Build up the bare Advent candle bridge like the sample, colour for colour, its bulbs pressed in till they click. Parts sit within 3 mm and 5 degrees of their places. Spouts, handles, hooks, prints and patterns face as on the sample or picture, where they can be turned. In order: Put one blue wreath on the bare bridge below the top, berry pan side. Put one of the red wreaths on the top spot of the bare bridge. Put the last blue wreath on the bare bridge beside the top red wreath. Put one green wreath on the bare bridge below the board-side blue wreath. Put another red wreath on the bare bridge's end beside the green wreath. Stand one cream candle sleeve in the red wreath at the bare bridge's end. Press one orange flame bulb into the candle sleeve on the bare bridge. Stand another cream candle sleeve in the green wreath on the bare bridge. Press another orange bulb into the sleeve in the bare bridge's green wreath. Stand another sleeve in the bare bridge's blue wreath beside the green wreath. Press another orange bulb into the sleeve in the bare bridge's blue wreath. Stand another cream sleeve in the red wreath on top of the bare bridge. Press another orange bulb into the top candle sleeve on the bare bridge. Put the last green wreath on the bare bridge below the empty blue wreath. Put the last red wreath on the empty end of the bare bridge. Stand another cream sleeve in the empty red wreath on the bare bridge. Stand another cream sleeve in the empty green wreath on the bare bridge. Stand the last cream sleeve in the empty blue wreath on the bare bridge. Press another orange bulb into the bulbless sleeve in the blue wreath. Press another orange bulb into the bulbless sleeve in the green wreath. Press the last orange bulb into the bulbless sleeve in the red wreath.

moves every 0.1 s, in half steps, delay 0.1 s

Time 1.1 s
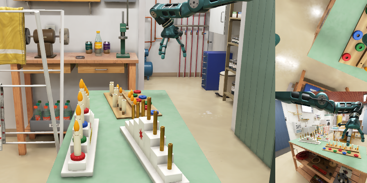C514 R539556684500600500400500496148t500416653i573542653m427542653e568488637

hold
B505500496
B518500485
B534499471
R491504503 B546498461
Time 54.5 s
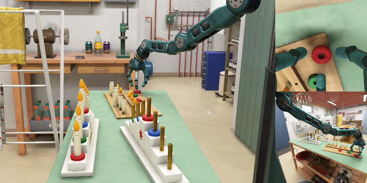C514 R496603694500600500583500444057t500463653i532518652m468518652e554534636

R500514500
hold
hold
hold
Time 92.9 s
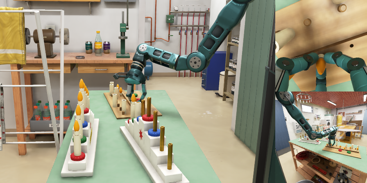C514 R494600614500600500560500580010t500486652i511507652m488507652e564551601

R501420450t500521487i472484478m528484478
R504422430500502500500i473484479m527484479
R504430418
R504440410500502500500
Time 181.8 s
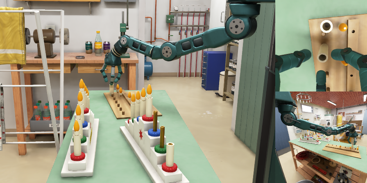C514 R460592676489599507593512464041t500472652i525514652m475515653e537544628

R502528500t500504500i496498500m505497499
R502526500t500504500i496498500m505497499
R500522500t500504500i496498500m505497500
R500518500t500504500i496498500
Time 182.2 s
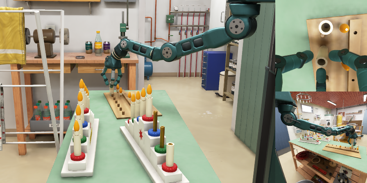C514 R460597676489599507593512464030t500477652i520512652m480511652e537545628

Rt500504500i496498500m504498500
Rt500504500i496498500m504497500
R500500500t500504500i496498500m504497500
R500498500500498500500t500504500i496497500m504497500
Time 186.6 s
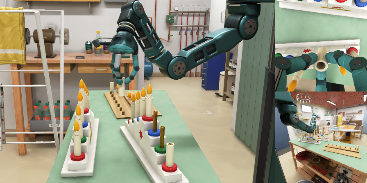C514 R488554508496600492529509595015t500484651i514508652m487507652e534549547

R562494407500492500500
R566496410500492500500m515493492
R568500410500492500500m515493492
R568502412498494500500m515493492
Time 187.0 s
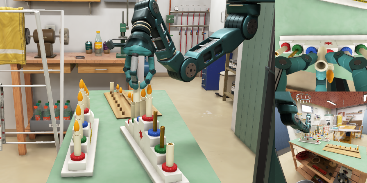C514 R501553489496600492524508597015t500484651i514508652m487507652e542548534

R566506418498494500500m515493492
R560514429500494500500m515493492
R541526453m515493492
R521530476m515493492
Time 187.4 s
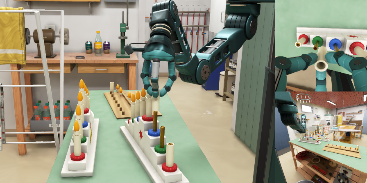C514 R513554473496600492520509598015t500484651i514508652m487507652e549548527

R506520492m515493492
Rm515493491
Rm515493491
Rm515493492
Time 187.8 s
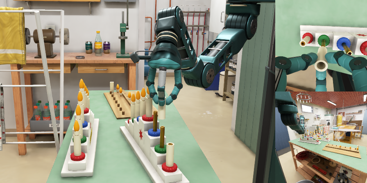C514 R516559470496600492519509598015t500484651i514508652m487507652e552551526

Ri484490491m515493492
Ri484490491m515493492
R500500502m515493492
Ri484490490m515493491
Rm515493491
Rm515493491
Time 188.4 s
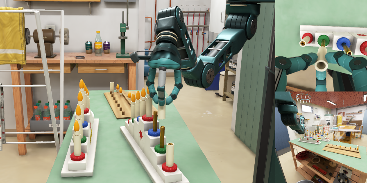C514 R516559470496600492519509598015t500484651i514508652m487507652e552551526

Rm515493492
Ri484490491m515493492
R502506500i484490491m515493492
R506514500m515493492
R506522500502500502500i484490490m515493492
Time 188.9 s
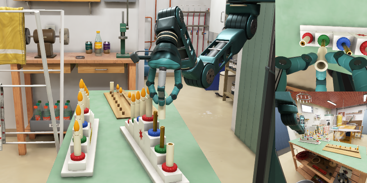C514 R516559470496600492519509598015t500484651i514508652m487507652e552551526

R504524500i484490490m515493492
R504524500i484490490m515493492
R502522500m515493492
R500526500m515493492
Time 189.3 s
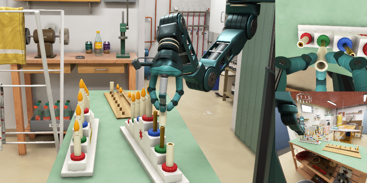C514 R517564470495600493519508598015t500484651i514508652m487507652e554555527

R500534500m515493492
R500546500m515493492
R500556500m515493492
R500556500m515494492
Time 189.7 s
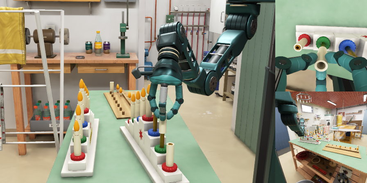C514 R517571470495600493519508598015t500484651i514508652m487507652e556559529

R500544500m515494492
R500528502m515494492
R500512500m515494492
Rm515494492
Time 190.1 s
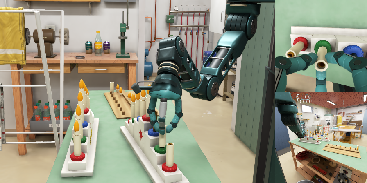C514 R517581470495600493519508598015t500484651i514508652m487507652e558564532

Rm515494492
Rm515494492
Rt500505498i492495496m508497496
R500500502t500499500i499500500m501500500
R498488504i501500500m499500500
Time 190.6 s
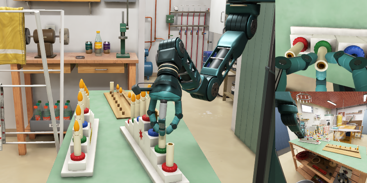C514 R517581470495600493519508598016t500484652i515509652m487507652e558564532

R494464506t500499500i501501500m499501500
R480440516500504502500t500498499i501501499m498501499
R459426531498508502500t500498499i502501499m498501499
R441426547498510502500t500491500i507504500m492505499
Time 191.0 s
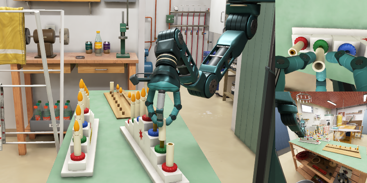C514 R515573472495600493521508597023t500480652i516509652m483510653e556561531

R429436558498512500500t500488500i510505500m489506499
R424452564500514500500t500492501i508505501m491505501
R422462568500516502500m496502501
R422468570498516502500
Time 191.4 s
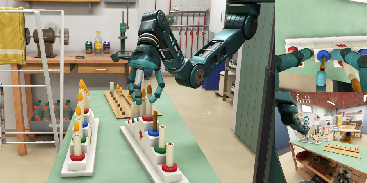C514 R499560485493599492530510595043t500470652i525514652m474515652e545553534

R422474574498516502500
R420478576498516504500
R422484578498518504500
R426486580498518502500
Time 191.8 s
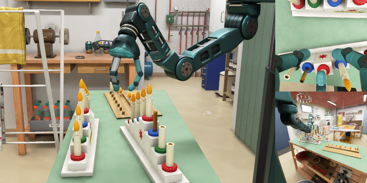C514 R481555502490599491543512590044t500470652i526515653m474515653e534547545

R428490582500518502500
R430492584500518504500
R432496586500518504500
R436496588498518504500
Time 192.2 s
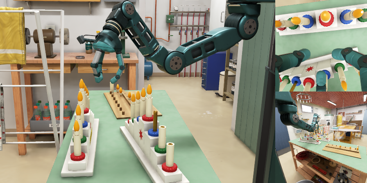C514 R466553520488599492554513583044t500470652i526515653m474515653e527544556

R438498591498520504500
R440500593500520504500
R444502595500520504500
R448504597500520504500
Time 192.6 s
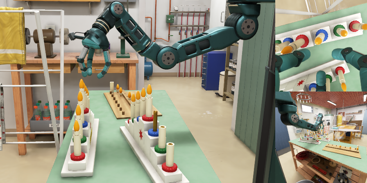C514 R454553538485599493564515576044t500470652i526515653m474515653e524541564

R452508597500520504500
R456508599500520504500
R460510601500522506500
R463510603500522506500
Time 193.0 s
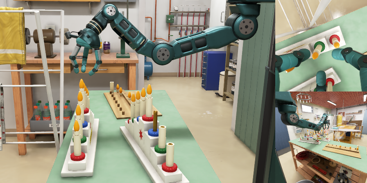C514 R444554559481598495574517565044t500470652i526515653m474515653e521539576

R467512605500522504500
R473512605500520504500
R477516605500520504500
R483518606500522504500
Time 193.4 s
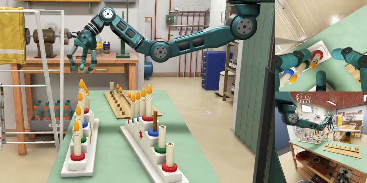C514 R437558584477597498583520551044t500470652i526515653m474515653e521538589

R487518608500522504500
R493518608502522504500
R497520608502522504500
R501520608502520504500
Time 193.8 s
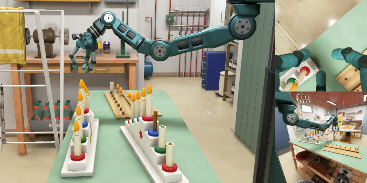C514 R435562607475597502590522537044t500470652i526515653m474515653e523539600

R507522606502520504500
R511524606502520504500
R515526606502520504500
R519524605502520504500
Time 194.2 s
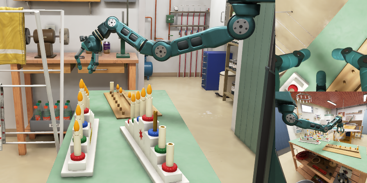C514 R436566627473596506594524525044t500470652i526515653m474515653e525541607

R523526605502520504500
R527526603502520504500
R532528601502520502500
R534530599502518502500
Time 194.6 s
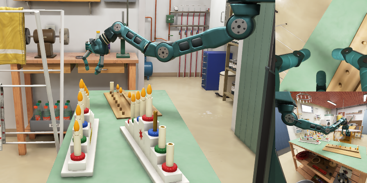C514 R442571649472595511596527512044t500470652i526515653m474515653e530543617

R536530599502518502500
R540532597502518504500
R542534595502518504500
R544540591502518502500
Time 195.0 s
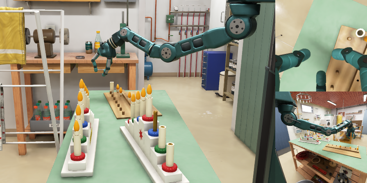C514 R450578671472595516596529499044t500470652i526515653m474515653e535545625

R544544589502516502500
R538546575502514502500
R529544553502510502500
R515532528
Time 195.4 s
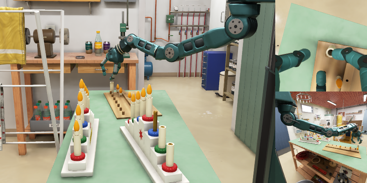C514 R458588688472594520595530488044t500470652i526515653m474515653e541546632

R506514510
hold
R500500498
hold
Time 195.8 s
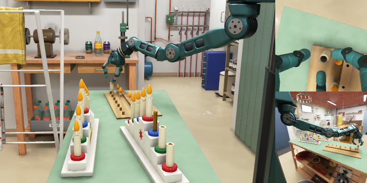C514 R460591691472594520594530488044t500470652i526515653m474515653e542546634

R500508500t500505500i495497500m505497500
R500522500
R502532498t500505500i495497500m505497500
R502534498t500505500i495497500m505497500
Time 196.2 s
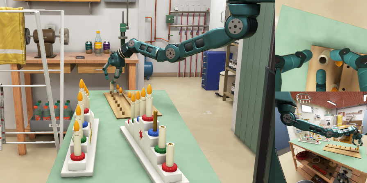C514 R460594690472594520595530488035t500474652i522513653m478513653e542546634

R500530500t500505500i495497500m505497500
R500526500t500505500i495497500m505497500
R500516500t500505500i495497500m505497500
Rt500505500i495497500m505497500
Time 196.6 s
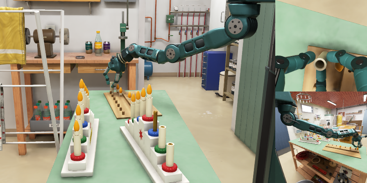C514 R460600690472594520594530488022t500480652i517510653m483510653e543547634

R500500500t500505500i495497500m505497500
Rt500503498i495497497m505497497
R500488500t500508496i489494493m511494493
R500462500t500512493i483490489m517490489
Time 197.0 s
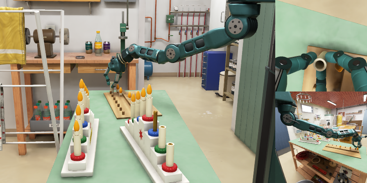C514 R460600690472594520594530488017t500483653i515508653m485508653e543547634

R498430498t500512494
R498406492
R496396482
R493394468
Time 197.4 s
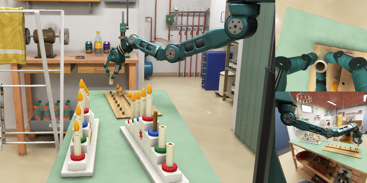C514 R459581689472594521594531488015t500484651i514508652m486508652e542546633

R487404450500498498500
R484418430500494498500
R482432416498494498500
R482444406498494500500
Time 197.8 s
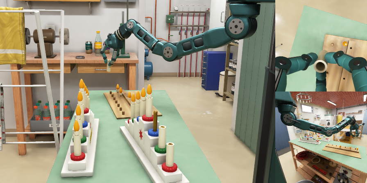C514 R457565677472594520595530490015t500484651i514508652m486508652e539545630

R482452400500492500500
R485462396500492498500
R489468394498492498500
R491472392498490500500
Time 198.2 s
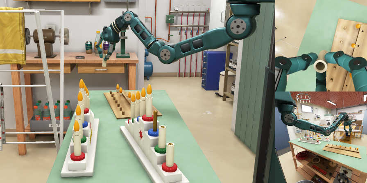C514 R453554653471594518595530496015t500484651i514508652m486508652e532547618

R495474392500490500500
R497476392500490498500
R501478392500490498500
R503480390498488498500
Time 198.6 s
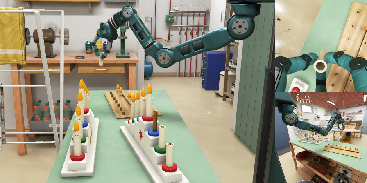C514 R452550633470594516596530502015t500484651i514508652m486508652e530548610

R507482390498488498500
R509482390498488500500
R513484390500488500500
R517486390500488498500
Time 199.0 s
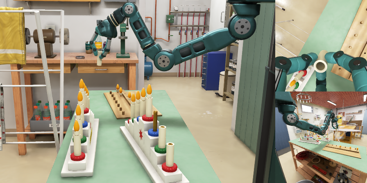C514 R454546609469594513595530510015t500484651i514508652m486508652e527550598

R521488390500486498500
R523488393498486498500
R527488395498486498500
R529488393500484500500
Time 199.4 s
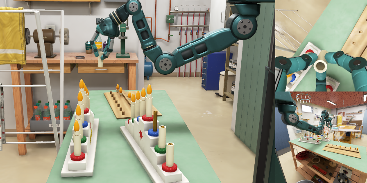C514 R458543586469595510594529519015t500484651i514508652m486508652e526551585

R533490393500484500500
R537490395500484498500
R539490397498482498500
R541490397498482498500
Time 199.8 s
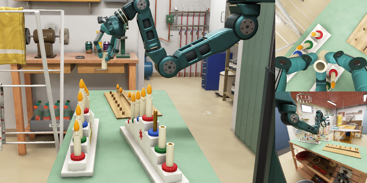C514 R466541563468595506591528531015t500484651i514508652m486508652e527551571

R544492399500480498500
R546492399500480498500t500510495i483491490m517492490
R548494401500480498500
R550496401500478498500i483491490m517492490
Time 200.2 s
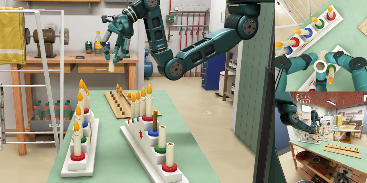C514 R477539539469595501585527545015t500484651i514508652m486508652e531551555

R552496403498476498500i483491490m517492490
R556496405498474498500i483491490m517492490
R558498405500472498500i483491490m517492490
R560500405500468498500i483491490m517492490
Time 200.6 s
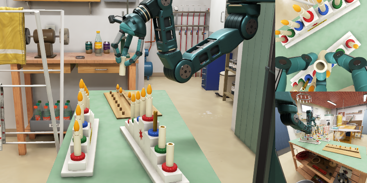C514 R487539520470595496577527558015t500484651i514508652m486508652e536551546

R560502409500466498500i483491490m517492490
R558506417500464498500i483491490m517492490
R554508427500464498500i483491490m517492490
R548510437500464498500i483491490m517492490
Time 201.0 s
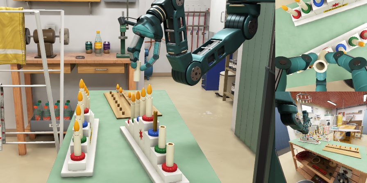C514 R499540501473596490560525576015t500484651i514508652m486508652e542551536

R541512447500462498500i483491490m517492490
R535514457500462498500i483491490m517492490
R527516465500462496500i483491490m517492490
R521518472500464496500i483491490m517492490
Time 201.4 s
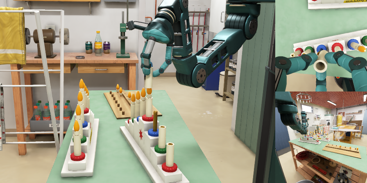C514 R508542490478596483538524589015t500484651i514508652m486508652e546552532

R514522480500464498500i483491490m517492490
R510524488500462498500i483491490m517492490
R506526492500462498500i483491490m517492490
R502526496500464498500i483491490m517492490
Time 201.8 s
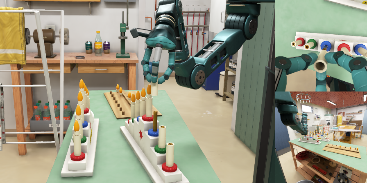C514 R511547486485597479512523597015t500484651i514508652m486508652e546554534

R500526498502468500500i483492490m517492490
R500522500502474500500i483492490m517492490
R502514500500484498500i483492490m517492490
R500506500i483492490m517492490
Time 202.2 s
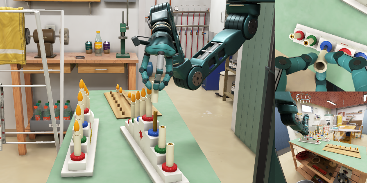C514 R512552486490597477491522597015t500484651i514508652m486508652e544556537

R500500500500498500500i483492490m517492490
Ri483492490m517492490
Ri483492490m517492490
Ri483492490m517492490
R500502502i483492490m517492490
R500510502i483492490m517492490
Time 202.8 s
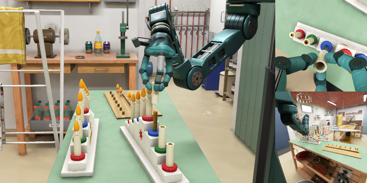C514 R512552486490597477489522597015t500484651i514508652m486508652e544556538

R502520500i483492490m517492490
R502526500i483492490m517492490
R502526500500500498500i483492490m517492490
R500522500i483492490m517493490
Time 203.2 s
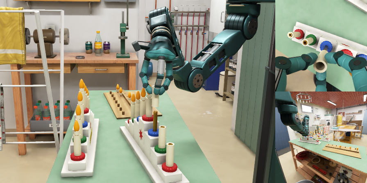C514 R512556486490597477490522597015t500484651i514508652m486508652e545558539

R500524500i483492490m517493490
R500532500i483492490m517493490
R500540500i483492490m517493490
R500550500i483492490m518493490
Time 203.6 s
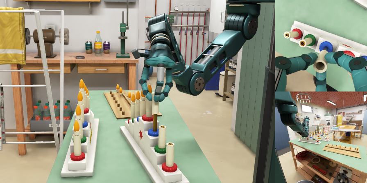C514 R512562486491597477490522597015t500484651i514508652m486508652e547562541

R500556500i483492490m518493490
R500550500i483492490m517493490
R500538500i483492490m517493490
R500520500i483492490m518493490
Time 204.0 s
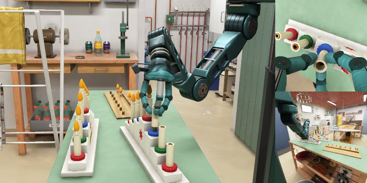C514 R512573486491597477490522597015t500484651i514508652m486508652e551568544

R500506500i483492490m518493490
Ri483492490m518493490
Ri483492490m518493490
Rt500507497i487494493m513494493
R500502500t500503499i495498498m505498498
R500498500t500499500i501500500m499500500
R500476502t500499500
